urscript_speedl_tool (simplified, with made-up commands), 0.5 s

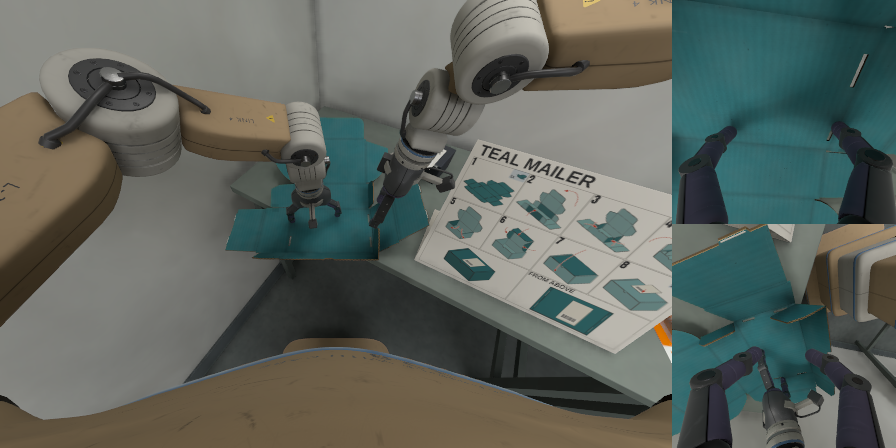R 89 374 297, -20 98 7, -34 0 -94, 50, tips 0 -34 146, 0 33 147. L -60 505 376, -2 98 21, -99 1 -14, 111, tips 0 64 147, 0 -63 146. Base. Head 0 55. Camera 527, 0 82 57, 100 0 0

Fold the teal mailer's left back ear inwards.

right: speedl(in_tool([-0.106, -0.040, 0.048, 0.05, 0.00, 0.20]), a=5)
right: rq_move(120)
right: set_thumb([0.000, -0.018, 0.000])
right: set_index([0.000, 0.019, 0.000])
left: speedl(in_tool([0.004, 0.033, -0.012, 0.22, 0.00, 0.20]), a=5)
left: rq_move(60)
left: set_thumb([0.000, -0.009, -0.001])
left: set_index([0.000, 0.010, 0.000])
set_base([0.000, 0.000, 0.000])
set_head([0.00, 0.00])
